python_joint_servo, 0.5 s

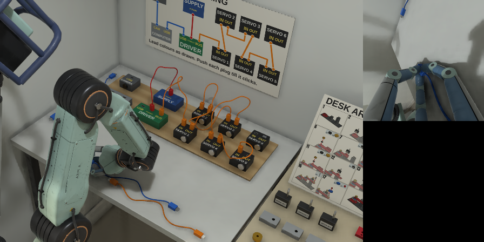R joints 10 -2 143 66 64 28, 268 154 9, -1 81 -59, 0 -59 -81, 11, tips 0 -14 147, 13 -3 144, -13 -3 144. Torso joints 55. Base. Camera -564 -673 1152, 66 40 -64, 56 -83 5
arm.servo_j([0.176, -0.028, 2.493, 1.143, 1.114, 0.491])
arm.gripper.move(0.011)
arm.move_thumb(0.000, -0.014, 0.147)
arm.move_index(0.013, -0.003, 0.144)
arm.move_middle(-0.013, -0.003, 0.144)
torso.move(0.055)
base.move(0.000, 0.000, 0.000)

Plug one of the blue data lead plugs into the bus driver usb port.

arm.servo_j([0.173, -0.025, 2.495, 1.143, 1.102, 0.490])
arm.gripper.move(0.031)
arm.move_thumb(0.000, -0.021, 0.146)
arm.move_index(-0.021, -0.011, 0.118)
arm.move_middle(0.021, -0.011, 0.119)
